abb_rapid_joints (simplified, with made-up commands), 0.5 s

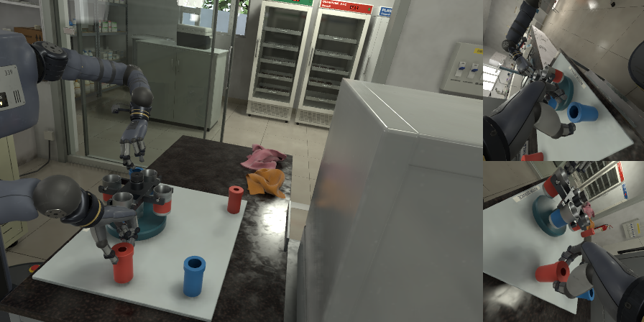R joints 55 45 -54 82 94 -65 -74, 605 -208 97, 32 4 -95, -1 100 3, 40, tips 15 20 124, 24 74 125, 6 75 125, -10 40 62, -21 40 56. L joints 63 66 -73 125 88 -49 -43, 433 158 125, 29 -3 -96, 1 100 -3, 53, tips 15 -13 125, 24 -80 126, 6 -81 125, -10 -40 66, -22 -40 59. Torso joints 685. Camera 935 -724 599, -16 90 -40, 97 23 13
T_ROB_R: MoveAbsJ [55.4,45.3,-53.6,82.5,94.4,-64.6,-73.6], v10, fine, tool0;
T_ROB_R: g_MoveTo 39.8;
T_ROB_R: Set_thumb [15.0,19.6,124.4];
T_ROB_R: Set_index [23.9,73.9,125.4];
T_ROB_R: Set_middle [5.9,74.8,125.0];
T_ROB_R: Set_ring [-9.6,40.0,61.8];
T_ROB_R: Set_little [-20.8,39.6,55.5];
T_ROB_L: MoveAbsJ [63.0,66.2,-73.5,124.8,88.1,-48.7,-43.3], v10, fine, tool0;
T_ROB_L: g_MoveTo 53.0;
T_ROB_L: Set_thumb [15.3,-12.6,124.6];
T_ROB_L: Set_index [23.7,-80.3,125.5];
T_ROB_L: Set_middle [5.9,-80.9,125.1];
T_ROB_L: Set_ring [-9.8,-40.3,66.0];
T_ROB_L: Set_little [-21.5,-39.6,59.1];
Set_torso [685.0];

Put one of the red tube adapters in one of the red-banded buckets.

T_ROB_R: MoveAbsJ [62.8,42.5,-53.2,87.2,92.0,-69.6,-62.4], v200, fine, tool0;
T_ROB_R: g_MoveTo 25.2;
T_ROB_R: Set_thumb [19.8,62.0,107.4];
T_ROB_R: Set_index [21.1,50.1,118.6];
T_ROB_R: Set_middle [5.4,51.0,116.4];
T_ROB_R: Set_ring [-9.6,40.9,57.7];
T_ROB_R: Set_little [-21.1,40.6,52.0];
T_ROB_L: MoveAbsJ [62.9,66.2,-73.5,124.7,88.2,-48.6,-43.4], v10, fine, tool0;
T_ROB_L: g_MoveTo 52.7;
T_ROB_L: Set_thumb [15.4,-12.1,124.6];
T_ROB_L: Set_index [23.4,-80.0,125.5];
T_ROB_L: Set_middle [5.9,-80.8,125.2];
T_ROB_L: Set_ring [-9.9,-40.4,65.6];
T_ROB_L: Set_little [-21.3,-39.5,59.1];
